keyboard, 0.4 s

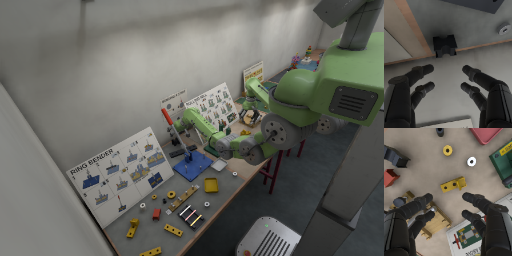R 327 731 1090, 0 100 0, -99 0 -14, 52, tips 18 -34 146, 18 34 146, -18 34 146, -18 -34 146. L -164 741 1016, -50 75 43, -78 -17 -60, 51, tips 18 33 147, 18 -34 147, -18 -34 147, -18 33 147. Base. Camera 841, -4 58 82, 100 7 0

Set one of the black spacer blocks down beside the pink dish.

L> a5 f10 w5 i2 q2 l1
